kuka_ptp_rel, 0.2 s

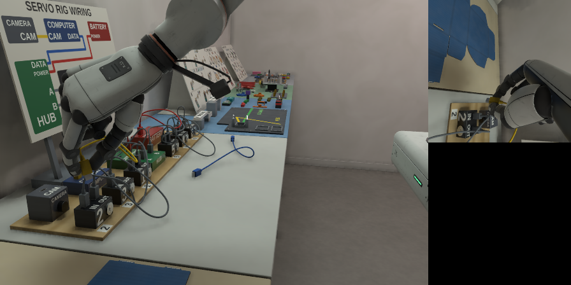R joints -21 27 104 0 0 -44, 729 245 145, 43 -27 -86, 58 82 3, 0, tips 31 64 174, 31 95 180, 8 53 98, -14 52 85, -30 52 79. Torso joints 584. Base. Camera 402 775 344, 21 -94 -28, -98 -22 1

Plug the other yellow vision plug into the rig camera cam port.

PTP_REL {A1 1.27, A2 0.97, A3 0.01, A4 -20.74, A5 -4.88, A6 18.89}
